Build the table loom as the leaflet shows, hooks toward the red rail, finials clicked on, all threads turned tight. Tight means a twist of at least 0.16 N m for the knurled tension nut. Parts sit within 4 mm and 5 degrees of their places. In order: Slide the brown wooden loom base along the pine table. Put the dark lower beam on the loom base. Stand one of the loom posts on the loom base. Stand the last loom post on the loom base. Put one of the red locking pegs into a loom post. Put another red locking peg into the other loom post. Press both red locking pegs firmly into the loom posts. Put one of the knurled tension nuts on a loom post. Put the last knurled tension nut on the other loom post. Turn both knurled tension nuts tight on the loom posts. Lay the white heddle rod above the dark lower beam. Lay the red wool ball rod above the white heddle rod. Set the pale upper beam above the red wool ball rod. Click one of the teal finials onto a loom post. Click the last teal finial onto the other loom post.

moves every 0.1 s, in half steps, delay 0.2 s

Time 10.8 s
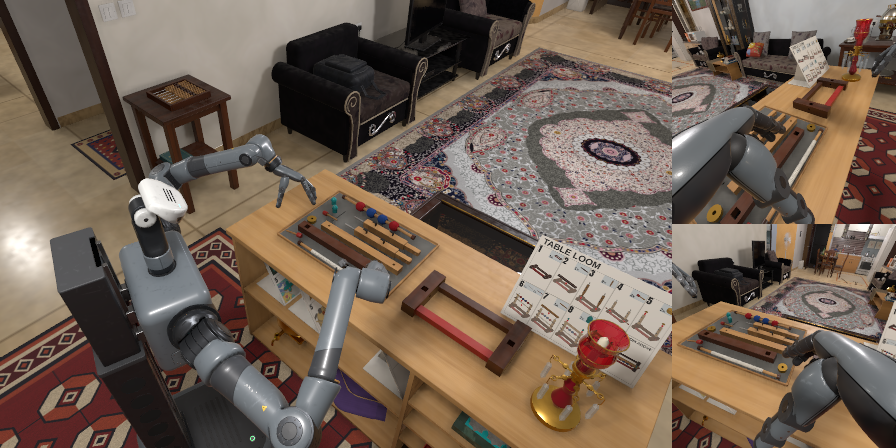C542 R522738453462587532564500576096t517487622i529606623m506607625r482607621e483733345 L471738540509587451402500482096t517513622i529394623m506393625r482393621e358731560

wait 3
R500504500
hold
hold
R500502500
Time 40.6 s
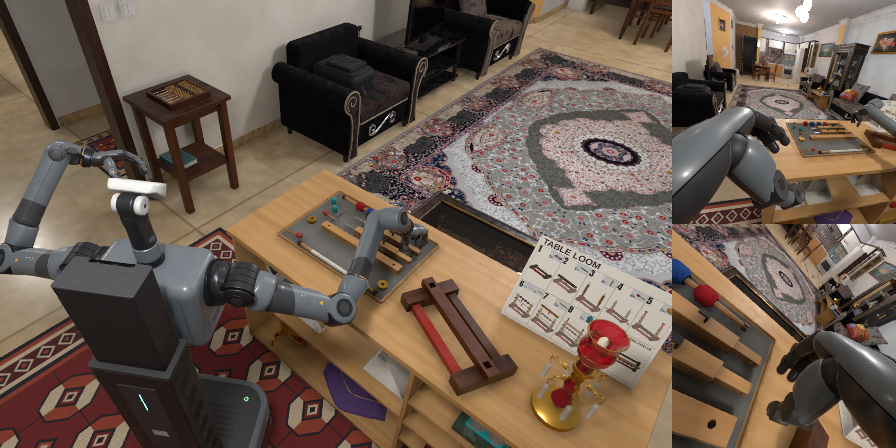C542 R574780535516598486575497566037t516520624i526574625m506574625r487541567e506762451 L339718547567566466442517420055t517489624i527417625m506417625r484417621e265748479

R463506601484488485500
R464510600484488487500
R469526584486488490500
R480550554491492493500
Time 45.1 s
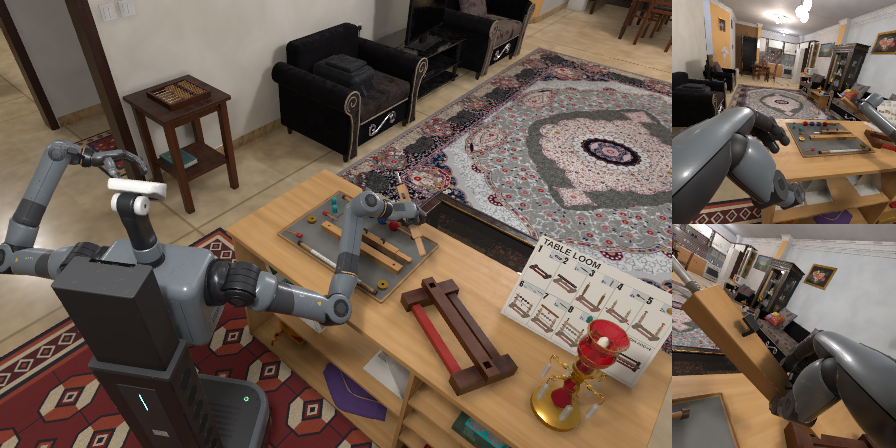C542 R573751531545587522589455494024t516526623i525567625m506567624r486542557e502770448 L339718547567566466442517420055t517489624i527417625m506417625r484417621e265748479

R509484460526524495500
R507486461528524494500
R507488461528524494500
R508490459526524495500
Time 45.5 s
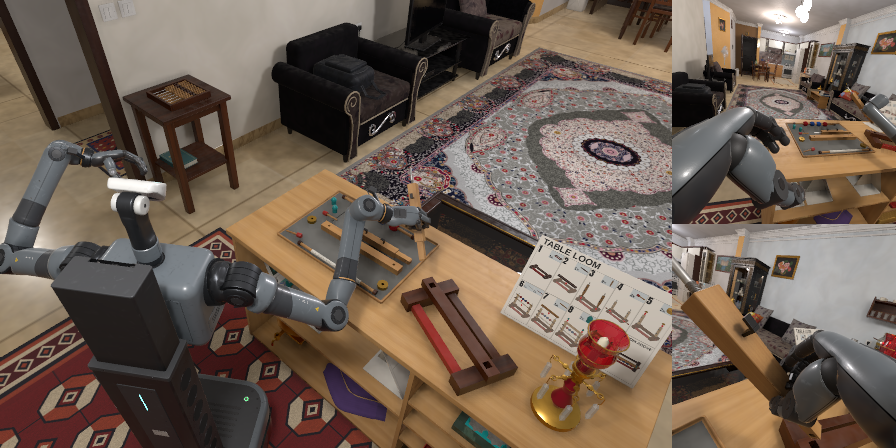C542 R575747523553579531584456468024t516526623i525567625m506567624r486542557e499774446 L339718547567566466442517420055t517489624i527417625m506417625r484417621e265747479

R509494460526524495500e495510498
R509494460528524496500e493510498
R507496461528524496500e490510502
R507498461528526494500
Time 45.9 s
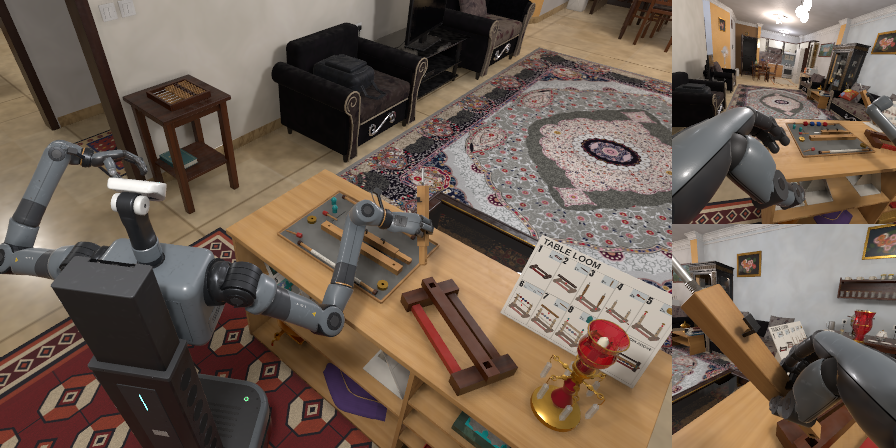C542 R577744514562570536574462445024t516526623i525567625m506567624r486542557e497777445 L339718547567566466442517420055t517489624i527417625m506417625r484417621e265748479

R507504461526526495500
R509506460526524495500
R510508462528524494500
R509512460528524494500
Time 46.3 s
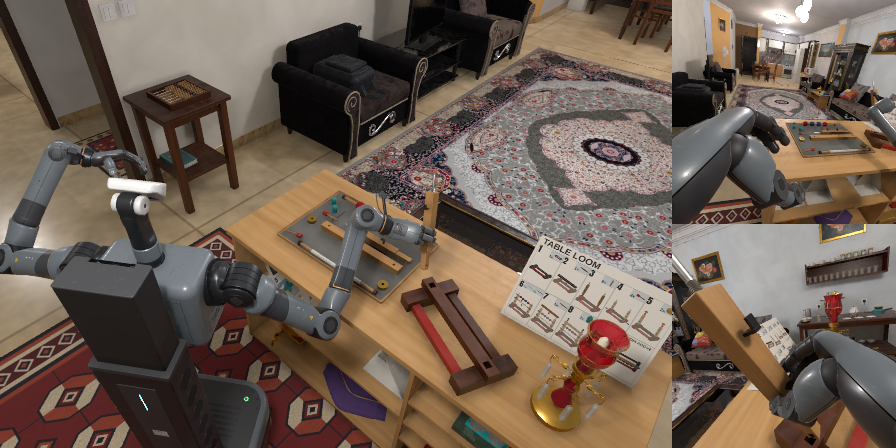C542 R579744505571560537561474425024t516526623i525567625m506567624r486542557e493781446 L339718547567566466442517420055t517489624i527417625m506417625r484417621e265748479

R508518463528524496500
R510522462528524496500e491510503
R511526466526524495500
R519542476518518496500
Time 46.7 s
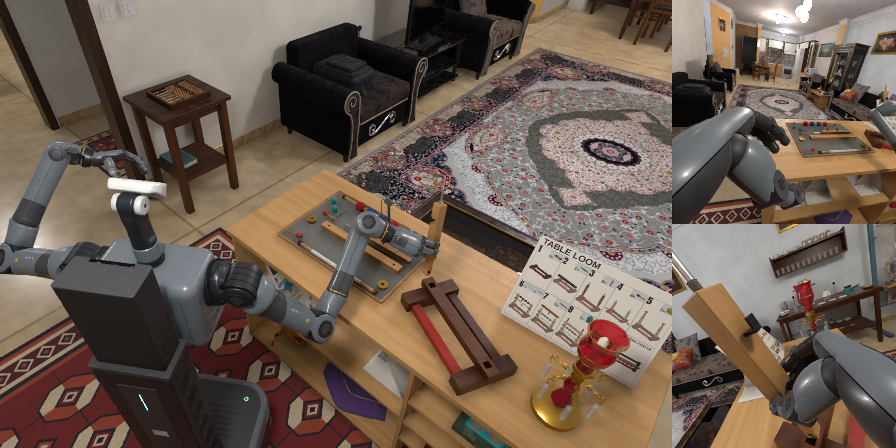C542 R582746497580549535545490411024t516526623i525567625m506567624r486542557e490784446 L339718547567566466442517420055t517489624i527417625m506417625r484417621e265748479

R526552490510510498500
R519536499506506500500
R504512500502502499500
hold
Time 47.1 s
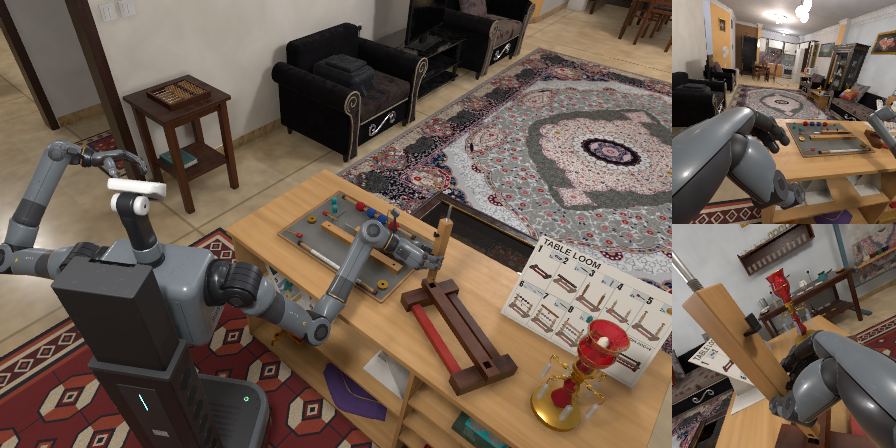C542 R586755493585543531534500406024t516526623i525567625m506567624r486542557e487786447 L339718547567566466442517420055t517489624i527417625m506417625r484417621e265748479

hold
hold
hold
R500504500
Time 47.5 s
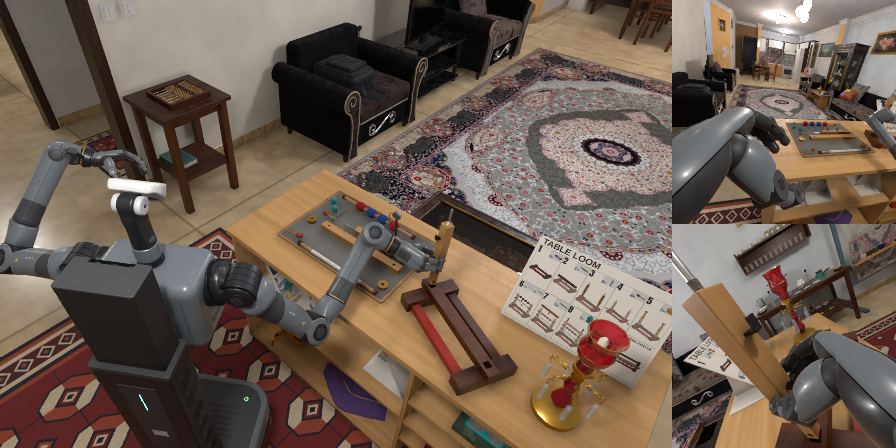C542 R586755493585542531534500406024t516526623i525567625m506567624r486542557e487786446 L339718547567566466442517420055t517489624i527417625m506417625r484417621e265748479

R500508500501500497500
R499512498500500496500
R499512498500500496500
R500510500
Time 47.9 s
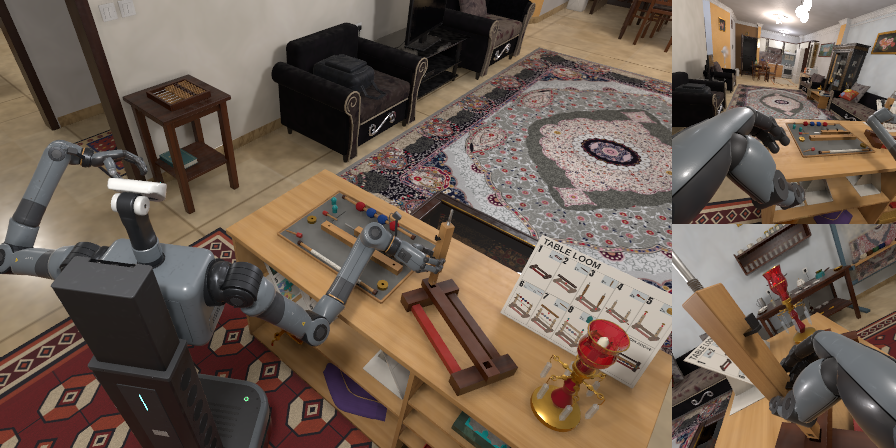C542 R586756493586541531534500406024t516526623i525567625m506567624r486542557e486787446 L339718547567566466442517420055t517489624i527417625m506417625r484417621e265748479

R500510500
R500512500
R500512500
R500512500
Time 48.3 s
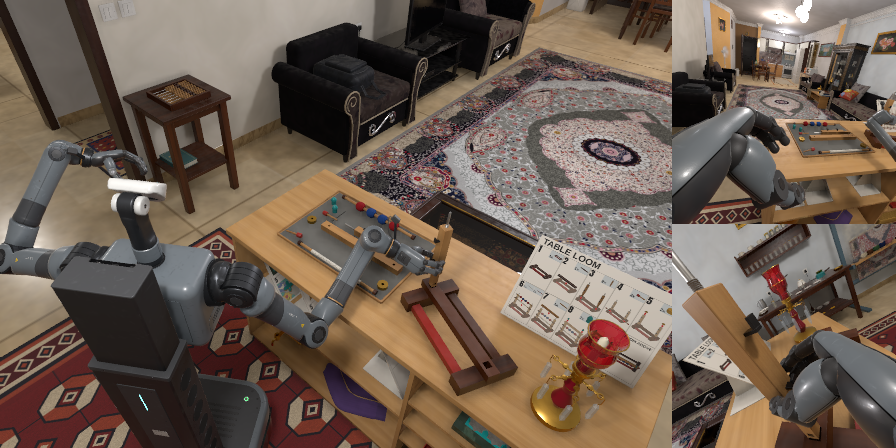C542 R587758493586540531534499406024t516526623i525567625m506567624r486542557e485788445 L339718547567566466442517420055t517489624i527417625m506417625r484417621e265748479

R499512498
R499512498e502498493
R499512498e502498493
R500512500e500500496
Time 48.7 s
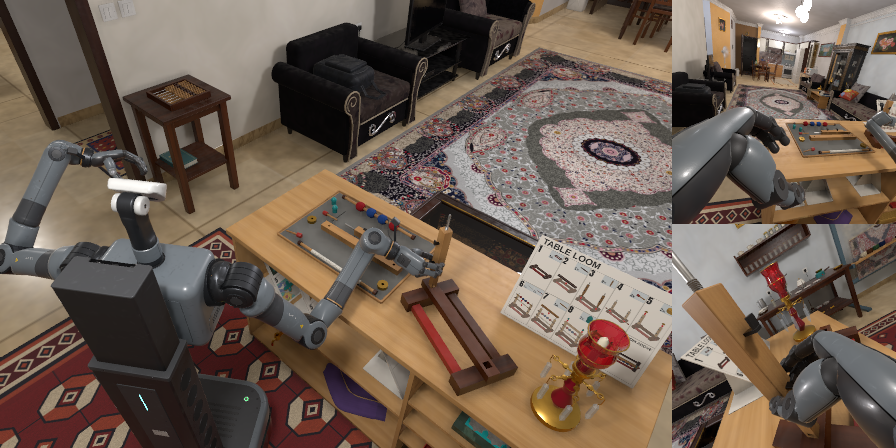C542 R587761492586540531534499406024t516526623i525567625m506567624r486542557e485788444 L339718547567566466442517420055t517489624i527417625m506417625r484417621e265748479

R500512500
R500512500
R497512499
R497510499
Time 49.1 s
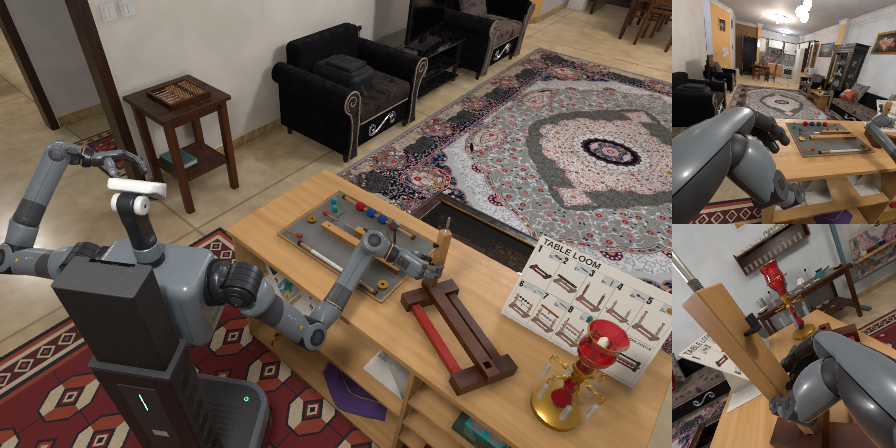C542 R587763493586540531534499406024t516526623i525567625m506567624r486542557e484789443 L339718547567566466442517420055t517489624i527417625m506417625r484417621e265748479

R499510498
R499512498
R500512500
R500512500
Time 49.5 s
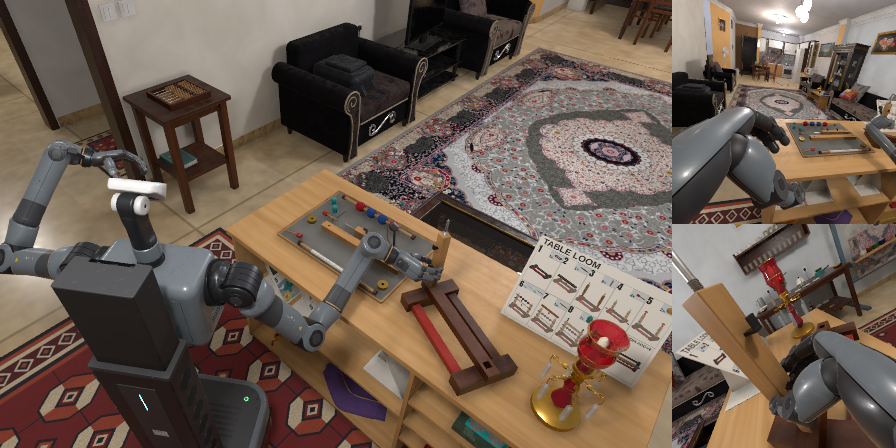C542 R586766492586540531534499406024t516526623i525567625m506567624r486542557e483789442 L339718547567566466442517420055t517489624i527417625m506417625r484417621e265748479

R499512498
R499510498
hold
hold
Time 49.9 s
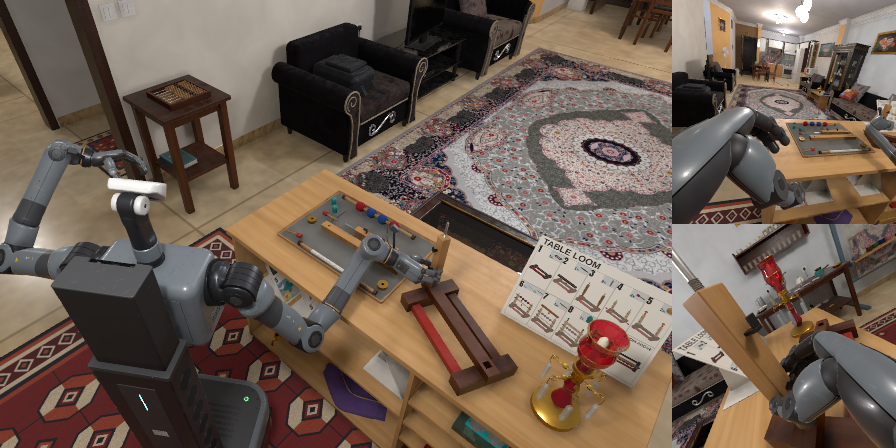C542 R586768492586540531534499406024t516526623i525567625m506567624r486542557e483790442 L339718547567566466442517420055t517489624i527417625m506417625r484417621e265748479

hold
R500518500
R500532500
R500532500
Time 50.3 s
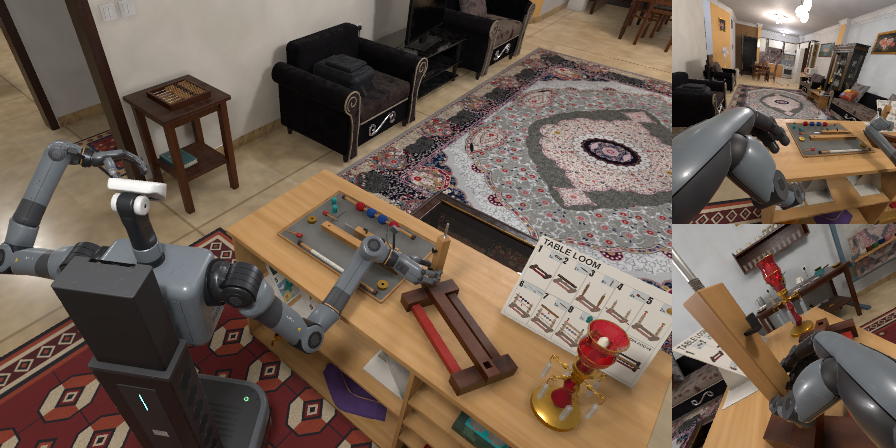C542 R586769492586540531534499406024t516526623i525567625m506567624r486542557e482790442 L339718547567566466442517420055t517489624i527417625m506417625r484417621e265748479

R500522500
hold
R497504499
hold
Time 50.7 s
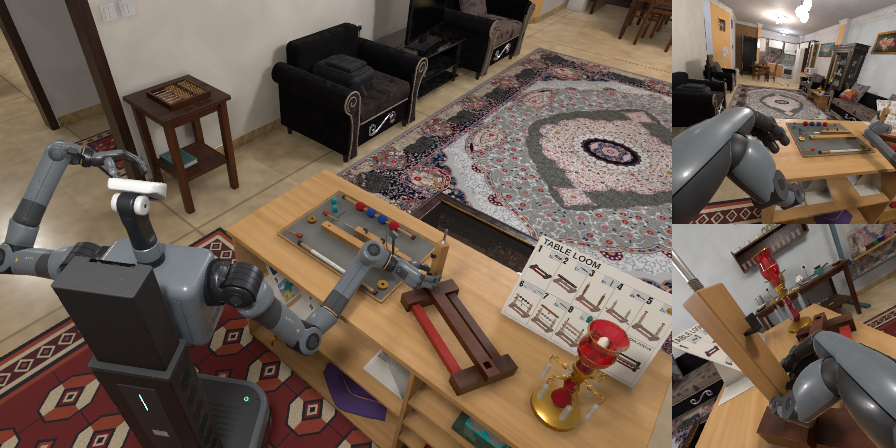C542 R586774492586540531534499406024t516526623i525567625m506567624r486542557e481791441 L339718547567566466442517420055t517489624i527417625m506417625r484417621e265748479

R500504500
Rt504522494i499489497m500491497
R500506500t501507498i500496499m500497499
Rt500499500i500501500m500501500
Ri500501500m500501500
Rt500498500i500502500m500502500
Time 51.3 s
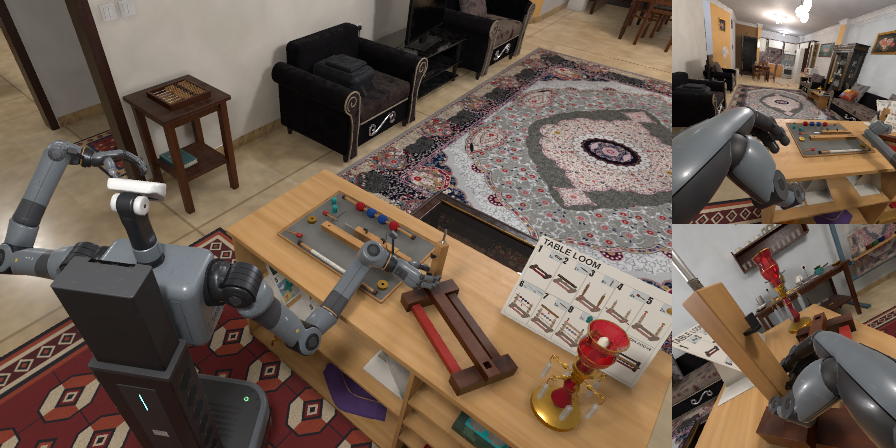C542 R586774492586540531534499406026t517525623i525568625m506568625r486542557e481791441 L339718547567566466442517420055t517489624i527417625m506417625r484417621e265748479

Rt500498500i500502500m500502500
Rt500495500i501505500m500505500r500499501
Rr500499505
Rt500497500r500498506
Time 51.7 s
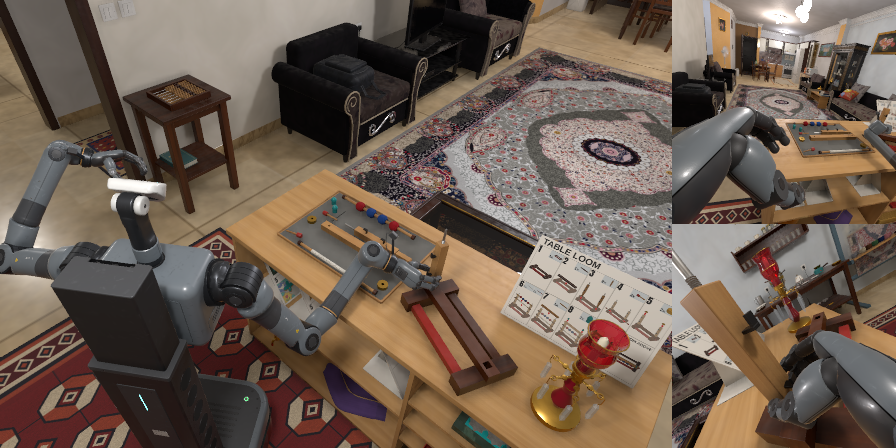C542 R586775492586540531534499406032t517522623i526571625m506571625r487542557e480791441 L339718547567566466442517420055t517489624i527417625m506417625r484417621e265748479

R497500499i500502500m500502500r500498506
R478490491t500496500i500504500m500504500r500499505
R454482485498498501500e487508475
R442480492490492502500
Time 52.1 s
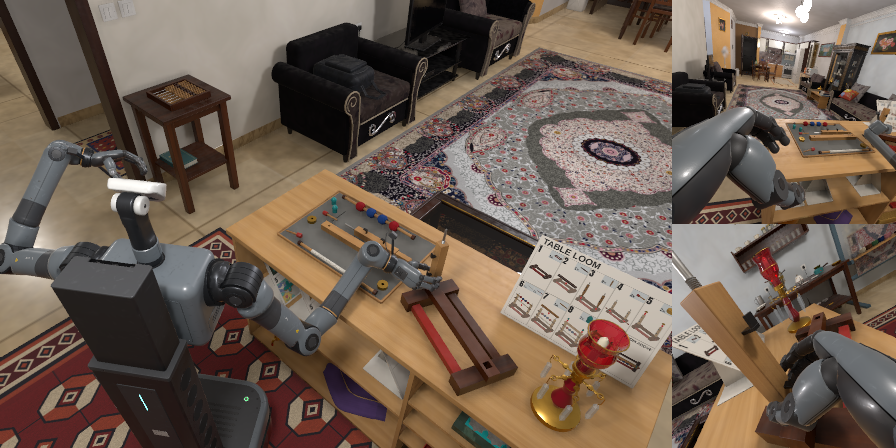C542 R584774492586540531534499406040t517519623i526575625m506575625r487540564e479792440 L339718547567566466442517420055t517489624i527417625m506417625r484417621e265748479

R439486501482486502500r500500501
R447496513474482505500
R457502522470480505500
R463506526470480505500
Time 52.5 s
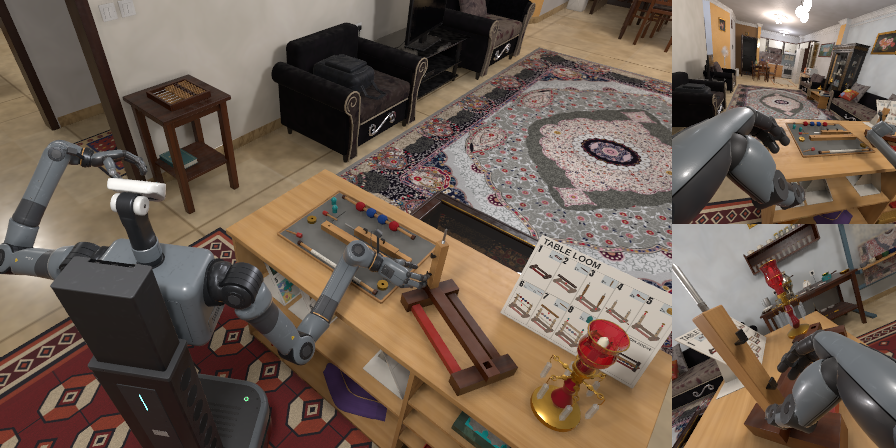C542 R571770492582546534543489410045t516516623i526578625m506578625r487540566e475794433 L339718547567566466442517420055t517489624i527417625m506417625r484417621e265748479

R465506528470478507500e510492481
R468504529470478507500e515488482
R470504528470478505500e515490488
R472506529468478505500e517490494
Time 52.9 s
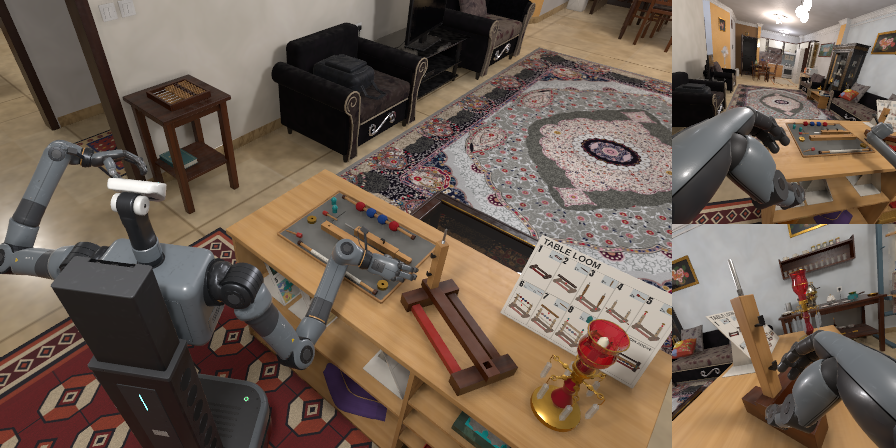C542 R563771498574557534557471423045t516516623i526578625m506578625r487540566e477793429 L339718547567566466442517420055t517489624i527417625m506417625r484417621e265747479

R475506531470478507500e518488498
R478506532470478507500
R478506534470478507500
R478504534470480507500
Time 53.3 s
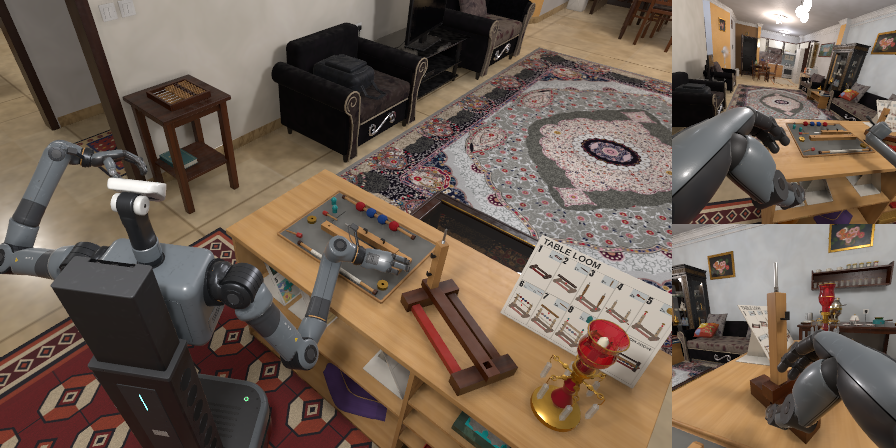C542 R557773504566568531570458442045t516516623i526578625m506578625r487540566e480790427 L339718547567566466442517420055t517489624i527417625m506417625r484417621e265747479

R480504533470478505500
R483506534470478505500
R483506536470478507500e529482515
R486506537470478507500e532480518
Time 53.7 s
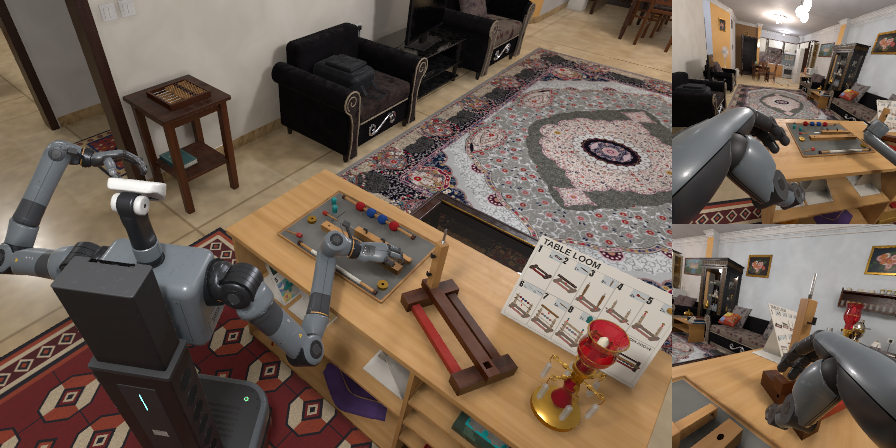C542 R553774512559577524580450465045t516516623i526578625m506578625r487540566e484788429 L339718547567566466442517420055t517489624i527417625m506417625r484417621e265748479

R486506537470478507500e527480522
R488506536470478507500
R489506538470478505500
R491506540470478505500
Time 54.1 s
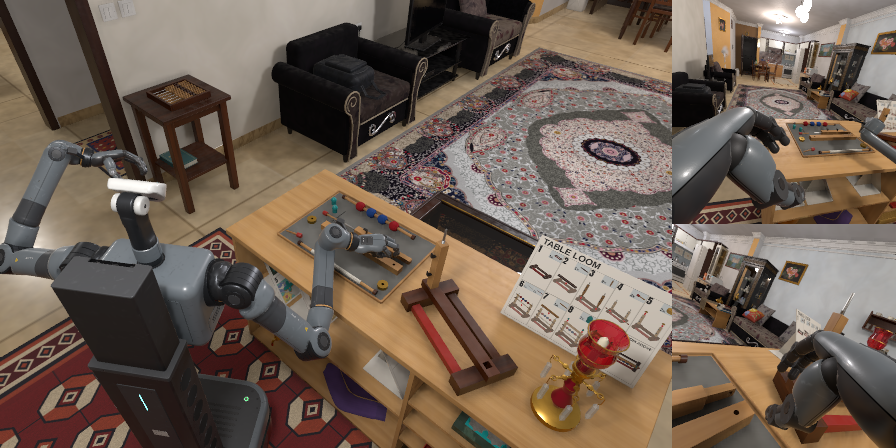C542 R549775520551585514586450491045t516516623i526578625m506578625r487540566e489784433 L339718547567566466442517420055t517489624i527417625m506417625r484417621e265747479

R493506539470480507500
R493506539470480507500
R494506541470478507500
R494506543470478507500
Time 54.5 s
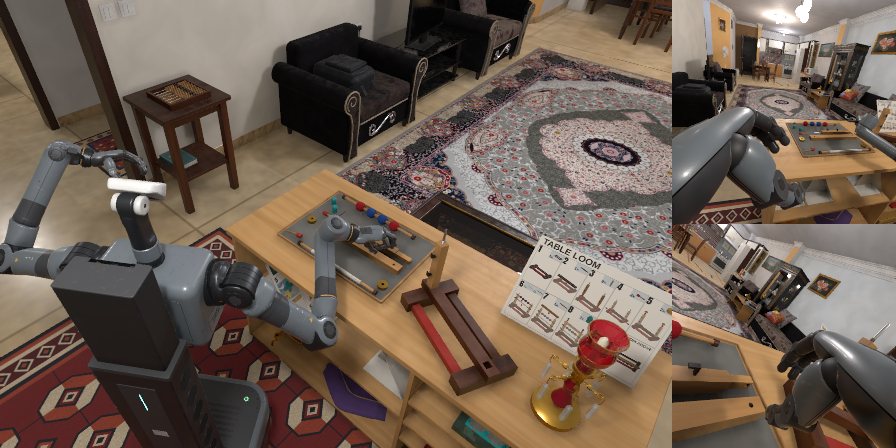C542 R548776528546589501587454516045t516516623i526578625m506578625r487540566e494780439 L339718547567566466442517420055t517489624i527417625m506417625r484417621e265748479

R496506542470478505500
R499508543470478507500
R501508544470478507500e520468542
R503508544470478507500
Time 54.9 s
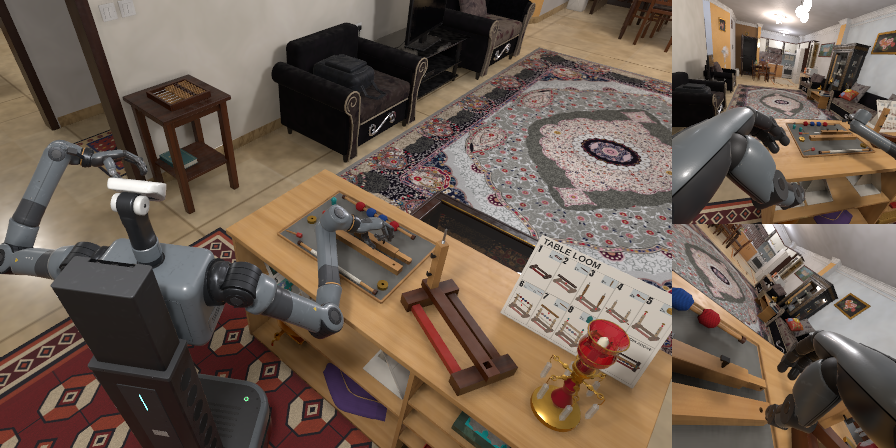C542 R547777537543589487585465541045t516516623i526578625m506578625r487540566e498775448 L339718547567566466442517420055t517489624i527417625m506417625r484417621e265748479

R506506545472478506500
R506508547472478506500
R509508548470478505500
R514510548470478505500
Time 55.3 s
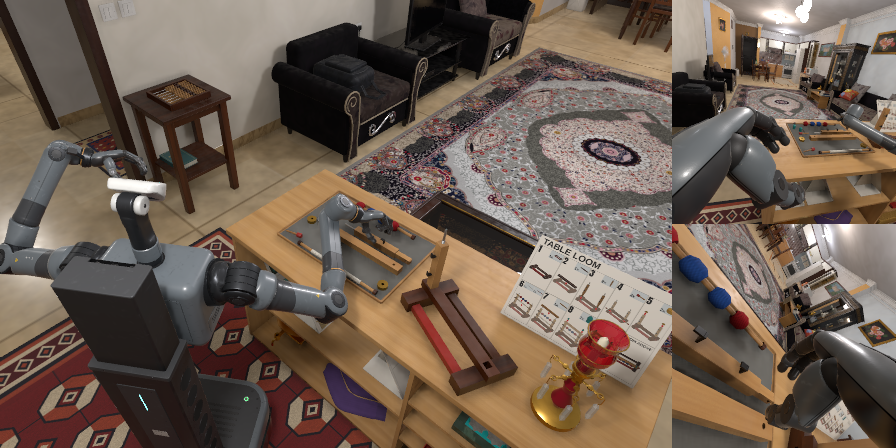C542 R548778546542587473577481560045t516516623i526578625m506578625r487540566e501769458 L339718547567566466442517420055t517489624i527417625m506417625r484417621e265748479

R515518546472480506500
R511542534481484505500
R506560521488490502500
R502546510
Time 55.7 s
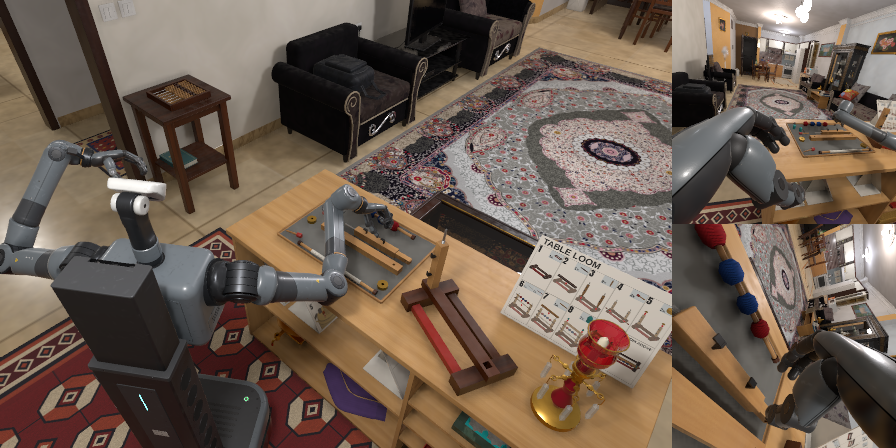C542 R551782556543582462568498573045t516516623i526578625m506578625r487540566e500764469 L339718547567566466442517420055t517489624i527417625m506417625r484417621e265748479

R500518504500498500500
R500504500
hold
R500504500
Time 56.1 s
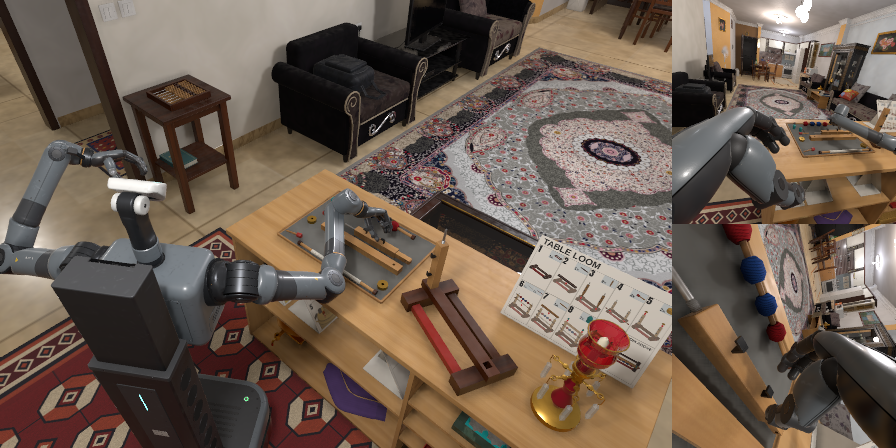C542 R551788557544581461567500575045t516516623i526578625m506578625r487540566e498765470 L339718547567566466442517420055t517489624i527417625m506417625r484417621e265748479

R500522500
R502542499
R502546499
R500540500t500503500i500497500m500497500
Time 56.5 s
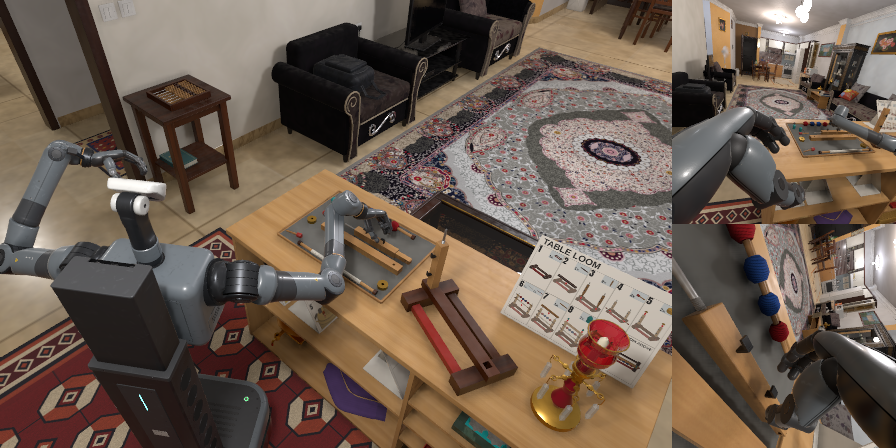C542 R551792557544581461567500574045t516516623i526578625m506578625r487540566e498766470 L339718547567566466442517420055t517489624i527417625m506417625r484417621e265748479

R499536498t500509500i499491500m500491500
R500528500t500512500i499487500m500488500
R500516500t500511500i499488500m500488500
Rt500499500i499493500m500495500
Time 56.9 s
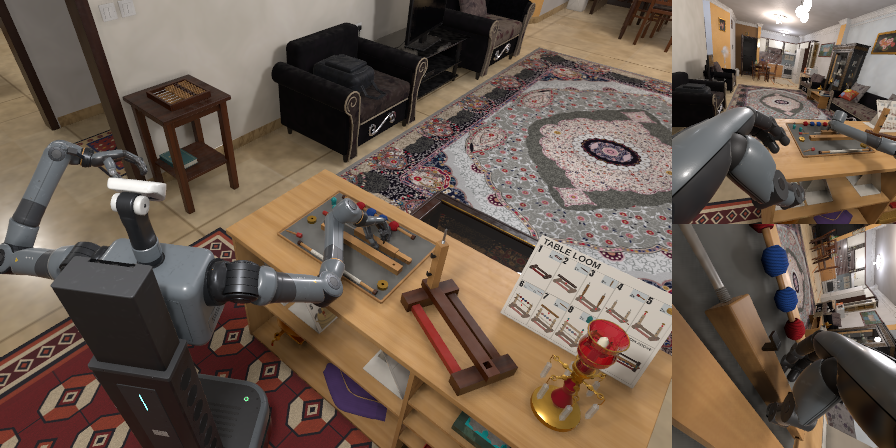C542 R551800557544581461567500575031t516522623i526570625m506570625r487540566e497769469 L339718547567566466442517420055t517489624i527417625m506417625r484417621e265748479

R497504499t501504499i500496499m500498499
Rt502516496i499492497m500494497r500501498
R499504498t503527492i499488496m500490495r500500497
R499504498t503528491i499487496m500488495
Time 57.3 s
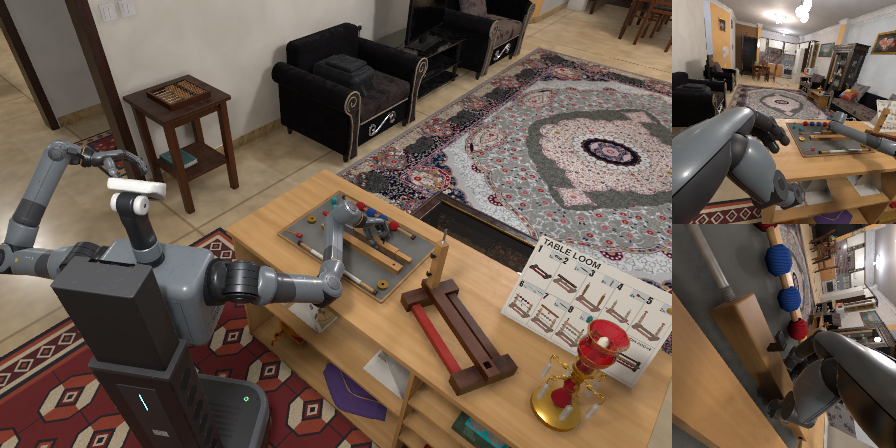C542 R551800557544581461567500575026t516524623i525566625m506566625r487540566e496769469 L339718547567566466442517420055t517489624i527417625m506417625r484417621e265748479

Rt504529490i499484495m500486495r500500497
Rr500500497
hold
Rr500500497
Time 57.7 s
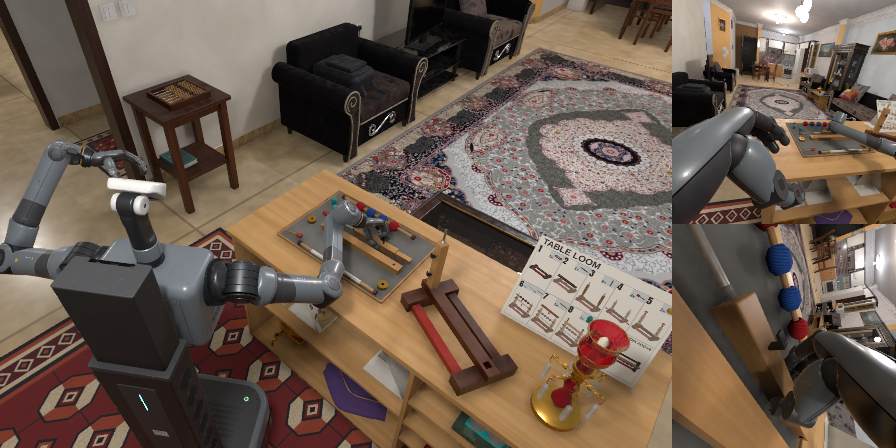C542 R551800557544581461567500575024t516525623i525566625m506566625r487540562e497769469 L339718547567566466442517420055t517489624i527417625m506417625r484417621e265748479

R500500500
R500478500
R500452496502500499500r500501498
R501436478508506497500e522482479
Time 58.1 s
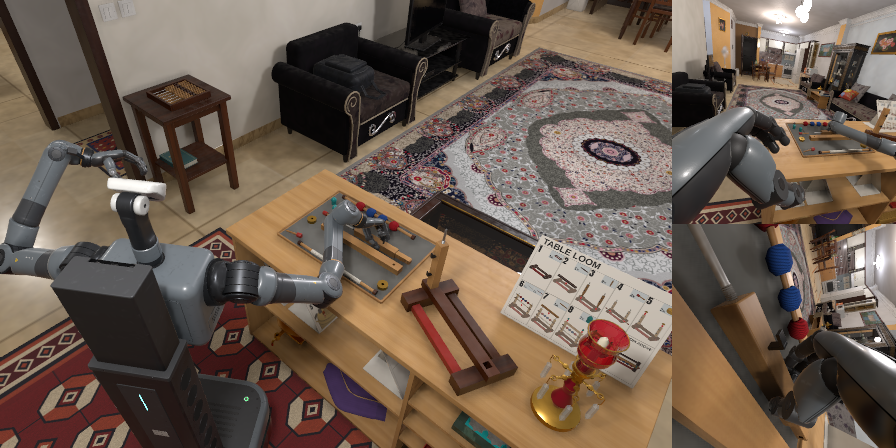C542 R551799556544581461567500575024t516525623i525566625m506566625r487540559e497769469 L339718547567566466442517420055t517489624i527417625m506417625r484417621e265748479

R501432457514512497500
R504438435520518497500t503527491r500501499
R506450419524522495500
R508456412526524495500
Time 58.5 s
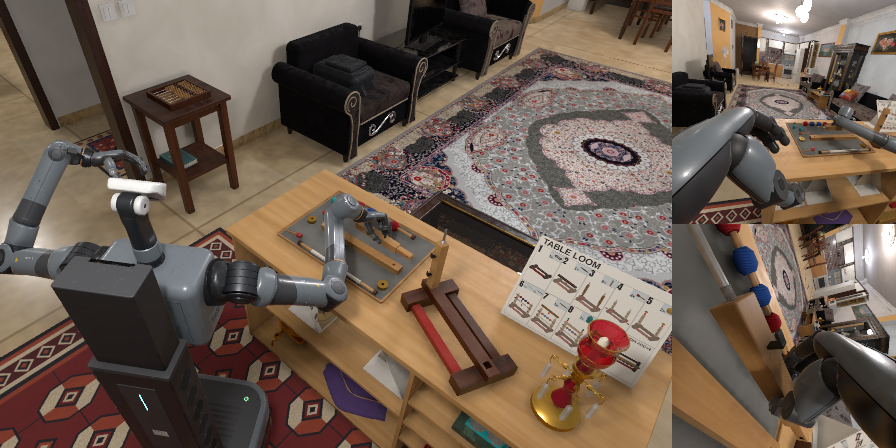C542 R551785548543584466572491569024t516525623i525566625m506566625r487541558e501767460 L339718547567566466442517420055t517489624i527417625m506417625r484417621e265748479

R510456411528526494500
R511458413528526494500
R513460414526526497500
R518462415526526497500
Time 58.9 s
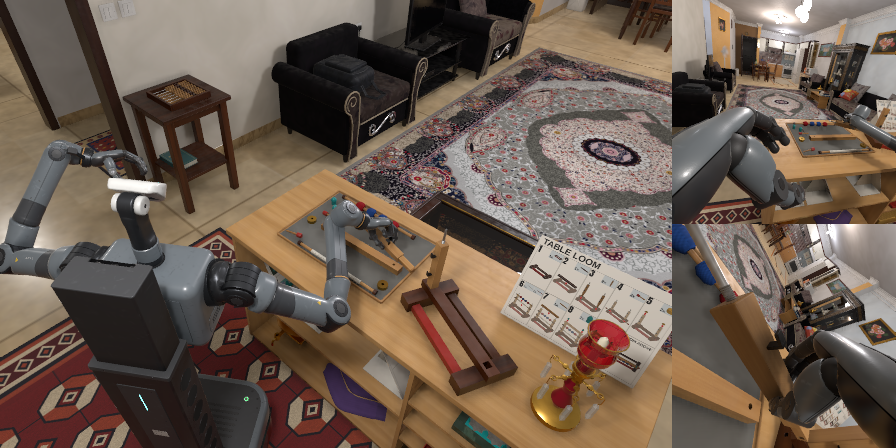C542 R553775529541588476582475551024t516525623i525566625m506566625r487542557e502771443 L339718547567566466442517420055t517489624i527417625m506417625r484417621e265748479

R520466414528526494500
R522468415528526494500e484512446
R522468415526526495500e485510452
R523468417526526495500e481514460
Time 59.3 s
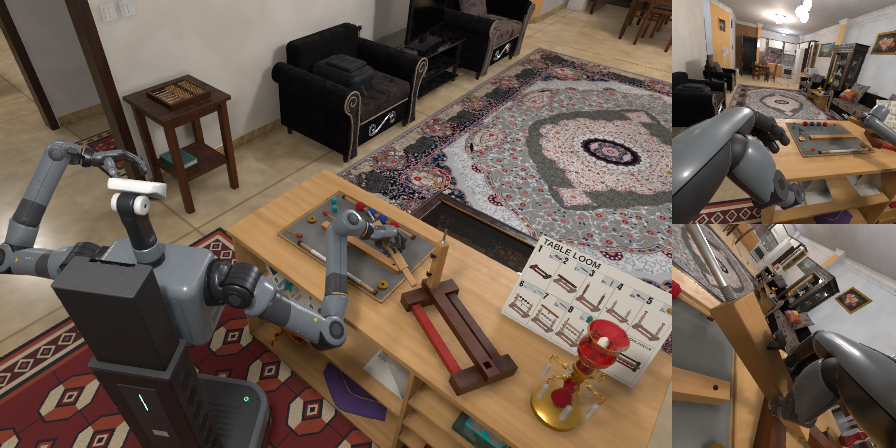C542 R557768511541591488589464529024t516525623i525566625m506566625r487542557e498775430 L339718547567566466442517420055t517489624i527417625m506417625r484417621e265748479

R525470418528526494500e477516466
R526472420528526494500e476516470
R529474421526526495500e478516476
R529476421526524495500e479514482
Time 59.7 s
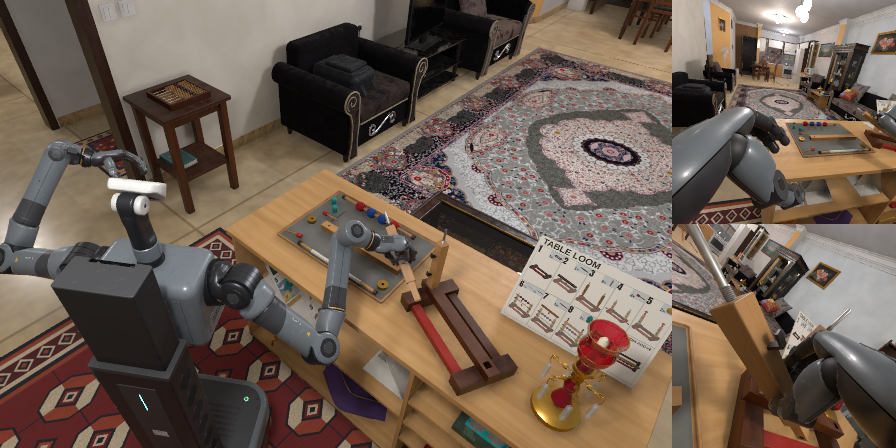C542 R562761493543590499590457503024t516525623i525566625m506566625r487542557e492779421 L339718547567566466442517420055t517489624i527417625m506417625r484417621e265747479

R529476423528524494500t504526492i499485496m500487495r500501499e480514486
R531476422528526494500e484512491
R534478424526526495500e487510494
R534480426526524495500e489508500
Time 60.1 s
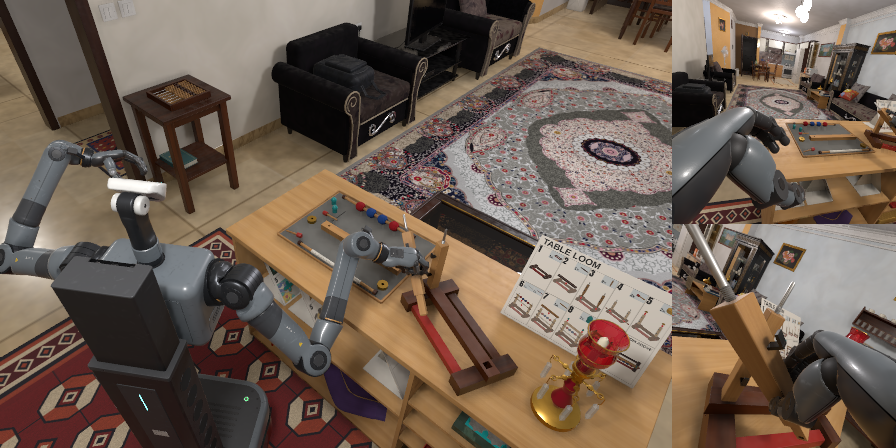C542 R569755476547588510587456477024t516525623i525566625m506566625r486543556e487782417 L339718547567566466442517420055t517489624i527417625m506417625r484417621e265748479

R534480426528524494500t503525492i499486495m500488495e492508503
R537482427528524494500t503524493i499487496m500489496e498506505
R537484427526526495500e501502508
R540484428528526494500e504500511
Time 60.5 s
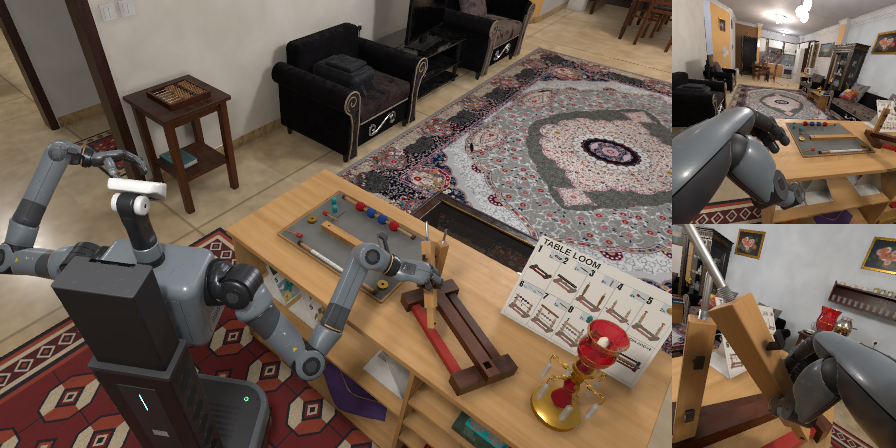C542 R577751460553583519579460453024t516525623i525565625m506566625r486543556e484785417 L339718547567566466442517420055t517489624i527417625m506417625r484417621e265748479

R542484429527524492500
R542486429525524493500
R543488431526526495500
R546488434528524494500
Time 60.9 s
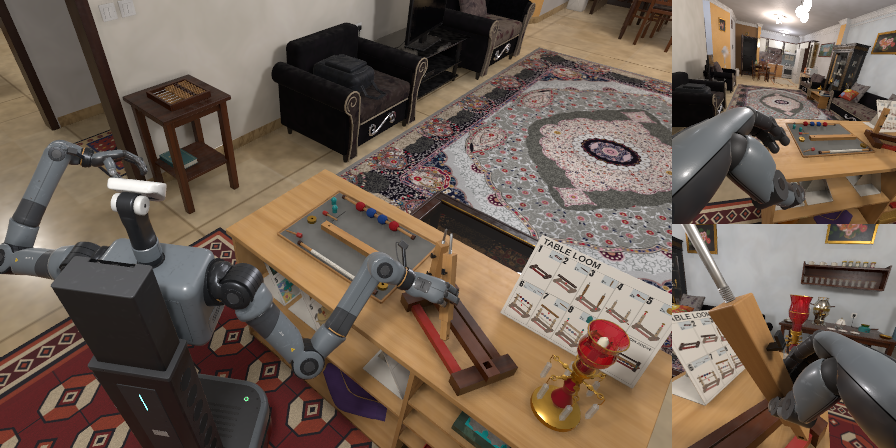C542 R587747444561576524566469432024t516525623i525565625m506566625r486543556e485785420 L339718547567566466442517420055t517489624i527417625m506417625r484417621e265748479

R550490433528524494500e526482514
R552492434528526494500e529478510
R553496436528526494500e533476514
R558498438528524494500e533472515
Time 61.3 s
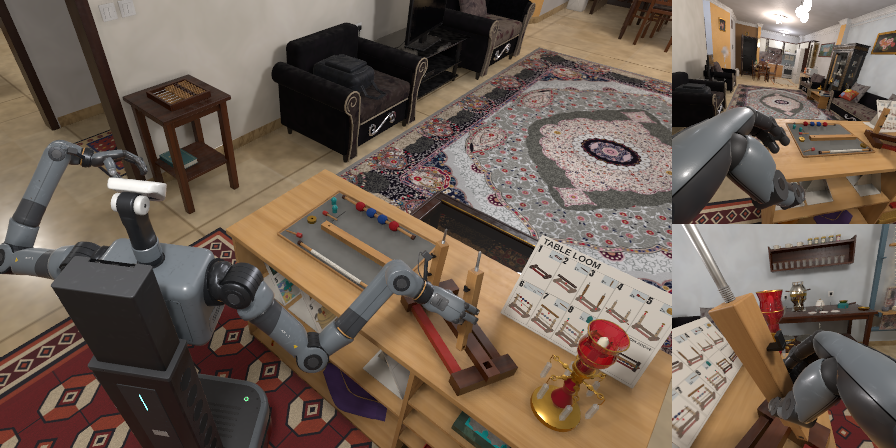C542 R598745429568568528551484415024t516525623i525565625m506566625r486543556e490782424 L339718547567566466442517420055t517489624i527417625m506417625r484417621e265748479

R560504444525522493500
R555522463518518496500
R545538483509512497500
R526528497
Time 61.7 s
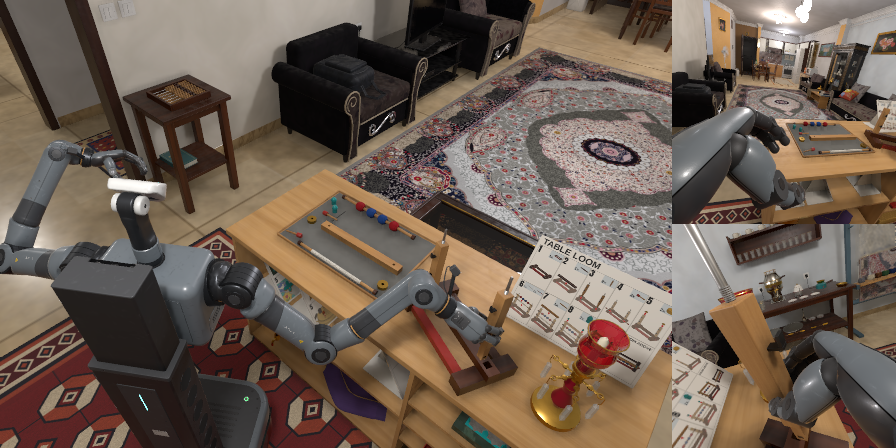C542 R611746418575560528536499407024t516525623i525565625m506566625r486543556e496777427 L339718547567566466442517420055t517489624i527417625m506417625r484417621e265748479

R507510502
R498500501500500500500
hold
hold
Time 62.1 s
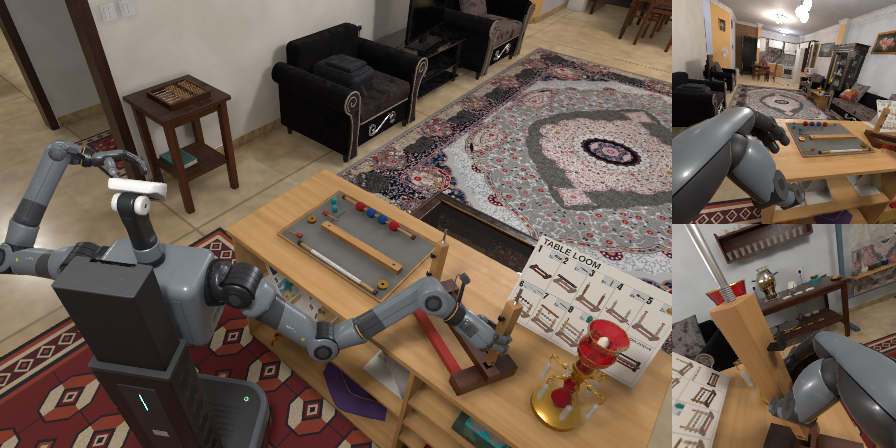C542 R614750417576559527534500406024t516525623i525565625m506566625r486543556e496777428 L339718547567566466442517420055t517489624i527417625m506417625r484417621e265748479

R499506503
R498510501502500499500
R498510501
R498512501
